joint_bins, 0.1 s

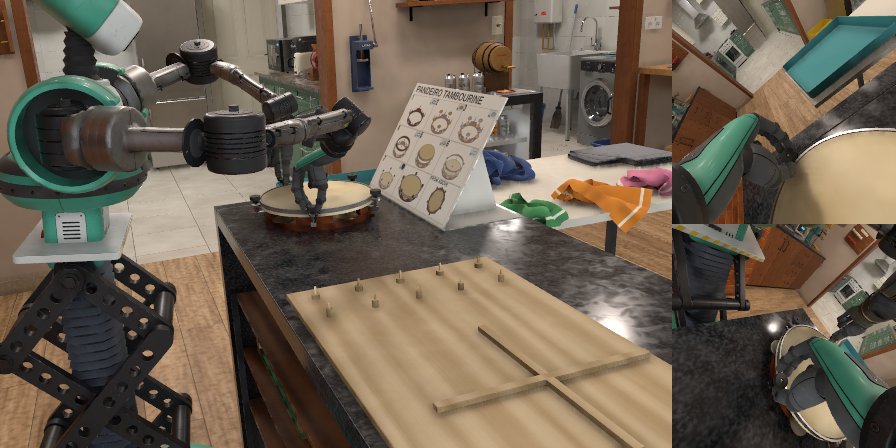R joints 93 32 -90 81 127 -80 -82, 459 -37 66, -1 4 -100, -60 80 4, 20, tips 15 30 124, 23 65 125, 6 65 125, -10 40 65, -22 39 59. L joints 116 41 -118 110 86 -108 158, 435 239 66, 0 4 -100, 7 -100 -4, 21, tips 15 -29 124, 24 -64 125, 6 -65 125, -10 -40 65, -21 -39 59. Torso joints 281. Base. Camera 258 -1365 444, 18 94 -30, 98 -20 -6

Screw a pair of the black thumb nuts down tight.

130 141 126 146 120 152 161 7 128 128 128 128 128 128 128 128 128 128 128 128 128 129 127 132 137 125 144 109 137 103 53 128 131 128 129 126 128 128 130 128 128 128 129 128 128 128 128 128 128 128
